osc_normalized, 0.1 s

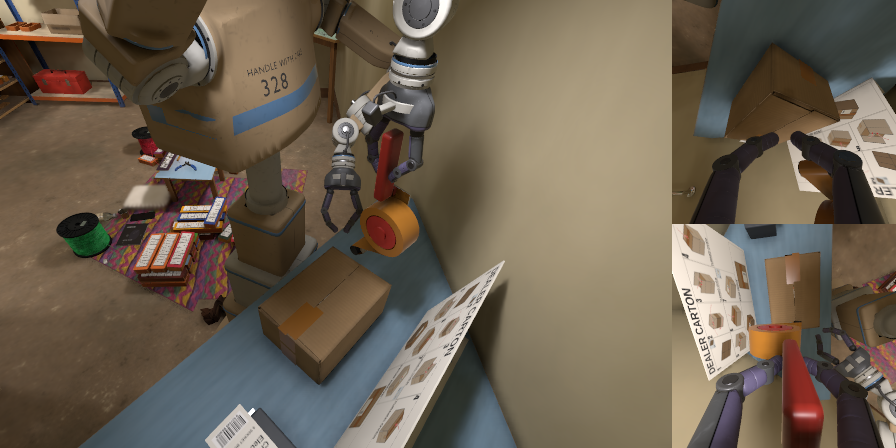R 376 -160 449, 2 -1 -100, -90 43 -2, 15, tips 0 -7 145, 0 25 145. L 274 -81 200, 27 -65 -71, 93 37 2, 12, tips 0 16 145, 0 -13 146. Base. Camera 435 -598 741, -23 68 -70, 92 38 7

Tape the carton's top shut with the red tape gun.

[0.032, 0.052, -0.016, 0.010, -0.001, 0.232, 1.00, 0.000, 0.000, 0.000, 0.000, 0.000, 0.000, -0.030, -0.062, -0.013, -0.034, -0.010, 0.087, 1.00, 0.000, 0.000, 0.000, 0.000, 0.000, 0.000, 0.000, 0.000, 0.000]
